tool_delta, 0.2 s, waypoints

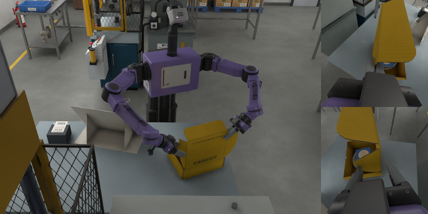R 114 1012 1089, 71 65 27, 38 -2 -93, 73. L 364 985 1168, -71 64 -29, -37 1 93, 7. Base. Camera 2047, 1 56 83, 100 -1 0

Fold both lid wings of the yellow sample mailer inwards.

R503516502500500500521 L499500501500500500493 B500500500
